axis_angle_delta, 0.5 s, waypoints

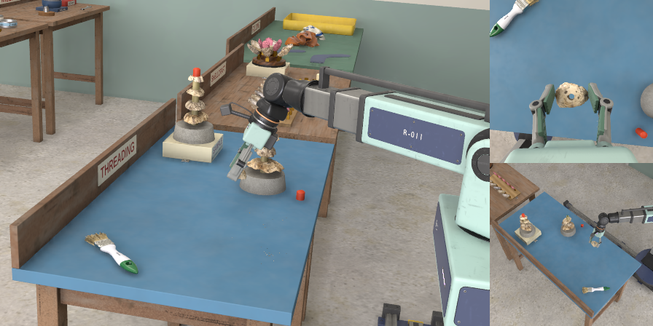R 601 -371 156, 43 6 -90, 14 -99 0, 58. Base. Camera 300 1162 730, 17 -93 -33, -98 -20 7

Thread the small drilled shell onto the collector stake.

position: -2.9 -10.8 7.0; rotation: -0.03 -0.03 -1.00 8.2; gripper: 4.7
base: 0.0 0.0 0.0
